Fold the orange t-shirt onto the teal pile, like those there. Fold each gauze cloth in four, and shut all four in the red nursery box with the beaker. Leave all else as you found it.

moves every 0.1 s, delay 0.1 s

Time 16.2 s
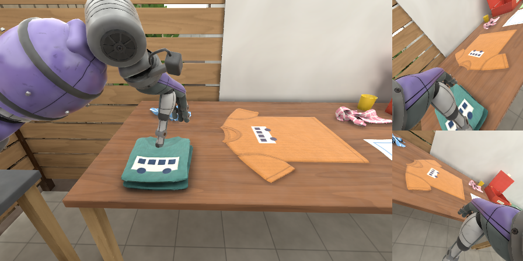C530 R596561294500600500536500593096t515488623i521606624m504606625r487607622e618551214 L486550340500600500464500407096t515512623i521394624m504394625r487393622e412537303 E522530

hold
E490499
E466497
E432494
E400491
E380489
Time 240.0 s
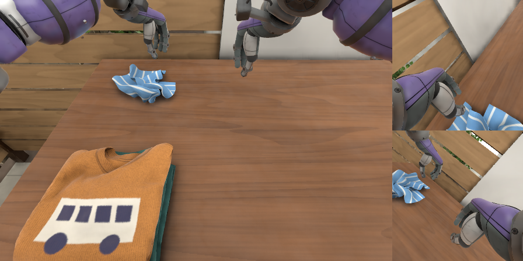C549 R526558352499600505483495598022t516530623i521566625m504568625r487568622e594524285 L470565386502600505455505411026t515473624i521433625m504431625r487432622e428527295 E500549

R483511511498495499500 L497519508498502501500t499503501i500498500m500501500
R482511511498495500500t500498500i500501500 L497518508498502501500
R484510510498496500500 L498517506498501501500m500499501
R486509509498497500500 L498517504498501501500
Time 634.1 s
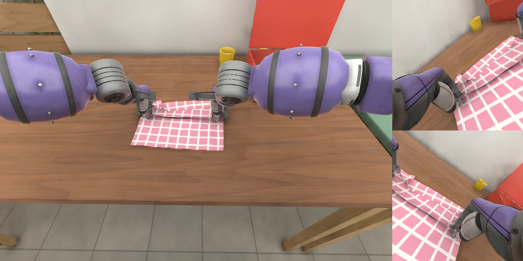C549 R515603355500600500503500600000t515538625i521552626m503551626r488547622e579534295 L460603357500600501497501400000t516458622i521443624m504443624r487444621e404534284 E500549

Lt500495499i500505499
Rm500495498 Lt500495498
Lr500501500
Lt500494498i499506499m500502500
hold
Lr500501500
Li500506498m500502499r500502500
Lt500492497
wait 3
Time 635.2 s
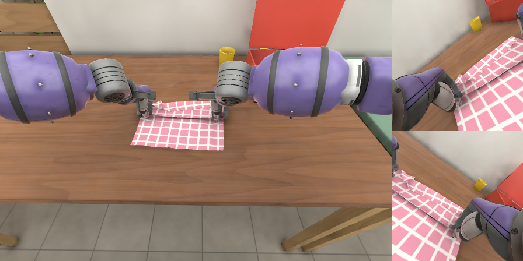C549 R515603355500600500503500600000t515538625i522552626m504551626r488547622e579534295 L460603357500600501497501400000t516458623i521444625m504445624r487448621e404534284 E500549

hold
R501503500
R501502500 L500502500
L500501500
R500501500 L500500500
R500500500
R500499500 L500499500
hold
R501498500 L500498500
R500497500 L500497500
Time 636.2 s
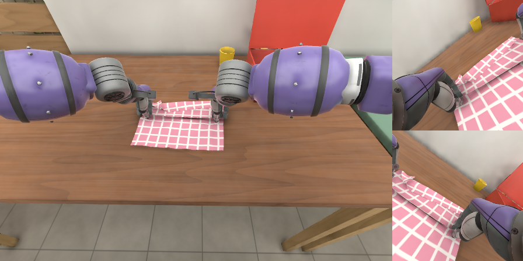C549 R515602355500600500503500600000t515538625i522552626m504551626r488547622e579534295 L460603357500600500497500400000t516458623i521444625m504445624r487448621e404534283 E500549

R500496500 L500496500
R500496500 L500496500
R500495500 L500495500
R500494500 L500494500
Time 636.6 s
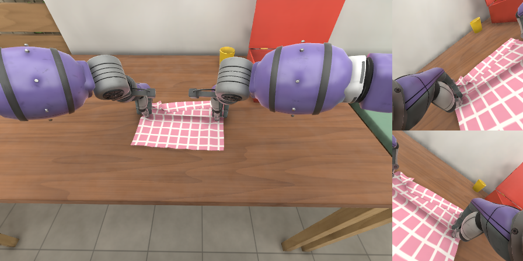C549 R515601355500600500503500600000t515538625i522552626m504551626r488547622e579533295 L460601356500600500497500400000t516458622i521444625m504446624r487448621e404533283 E500549

R500493500 L499493500
R500492500 L499492500
R500491500 L500491500
R500491500 L501490500
